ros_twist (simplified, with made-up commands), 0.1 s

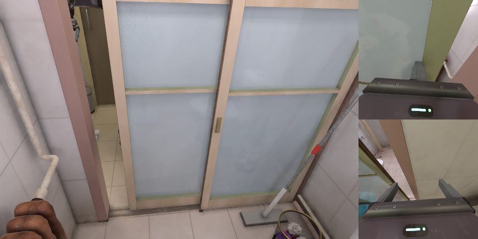R 497 -400 1195, 82 0 -57, 0 -100 0, 109. L 695 -79 1154, 96 5 -26, 6 -100 0, 0. Camera 1818 21 1556, -82 13 -56, 13 99 4

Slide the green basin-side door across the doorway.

right_twist: {linear: {x: -0.002, y: -0.004, z: 0.000}, angular: {x: 0.00, y: 0.00, z: -0.01}}
right_gripper: {position: 0.109}
left_twist: {linear: {x: -0.009, y: -0.031, z: 0.000}, angular: {x: 0.00, y: 0.00, z: -0.01}}
left_gripper: {position: 0.000}
